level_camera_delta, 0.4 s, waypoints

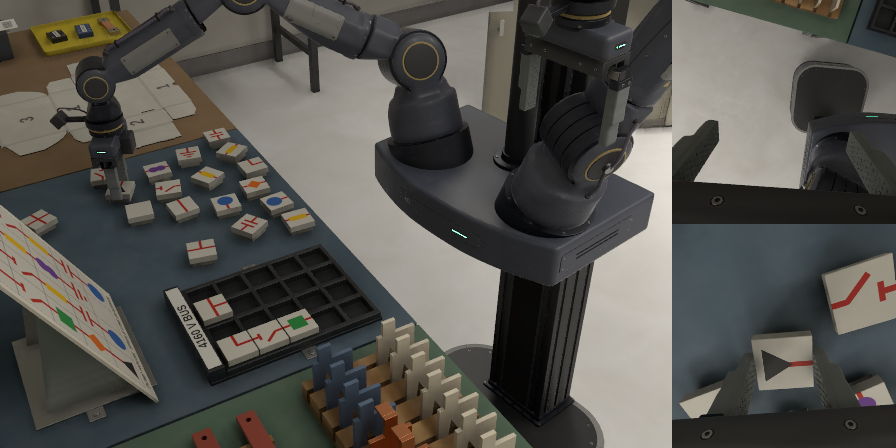R -450 818 1318, 0 100 -1, -1 1 100, 47. L 260 456 862, 0 100 0, -60 0 80, 110. Base. Camera 850, -2 57 82, 100 4 0

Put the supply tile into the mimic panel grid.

R528460477500485500490 L501500500500500500500 B500500500
